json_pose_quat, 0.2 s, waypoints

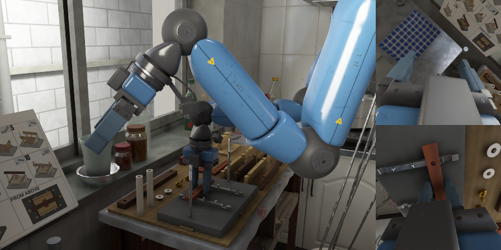R 470 35 65, -1 0 -100, 100 -5 -1, 30. L 475 465 335, 55 34 -76, 53 -85 0, 94. Base. Camera 97 915 496, 42 -88 -24, -90 -43 1
{"right": {"position": [0.470, 0.035, 0.065], "rotation": [0.002, -0.723, -0.691, 0.002], "gripper": 0.030}, "left": {"position": [0.475, 0.465, 0.335], "rotation": [0.094, -0.903, -0.256, -0.330], "gripper": 0.094}, "base": [0.000, 0.000, 0.000]}

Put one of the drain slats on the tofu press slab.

{"right": {"position": [0.471, 0.035, 0.068], "rotation": [0.002, -0.723, -0.691, 0.001], "gripper": 0.036}}
